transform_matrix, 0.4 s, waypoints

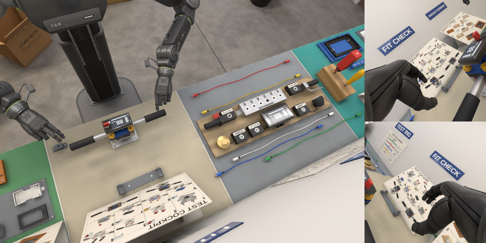R 480 -193 253, 43 24 -87, 76 43 49, 50, tips 12 8 104, 20 70 105, 5 71 105, -8 34 55, -18 33 50. L 482 176 192, 43 -26 -87, -74 44 -50, 23, tips 13 -14 105, 13 -64 105, 5 -36 62, -8 -34 55, -18 -33 50. Base. Camera 869 12 1015, -32 25 -92, 43 90 9
right matrix: -0.493 0.756 0.430 0.480 0.870 0.430 0.241 -0.193 -0.002 0.493 -0.870 0.253; gripper: 0.050; thumb: 0.012 0.008 0.104; index: 0.020 0.070 0.105; middle: 0.005 0.071 0.105; ring: -0.008 0.034 0.055; little: -0.018 0.033 0.050
left matrix: -0.514 -0.743 0.429 0.482 -0.858 0.444 -0.258 0.176 0.001 -0.501 -0.866 0.192; gripper: 0.023; thumb: 0.013 -0.014 0.105; index: 0.013 -0.064 0.105; middle: 0.005 -0.036 0.062; ring: -0.008 -0.034 0.055; little: -0.018 -0.033 0.050
base: 0.000 0.000 0.000

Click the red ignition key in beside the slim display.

done
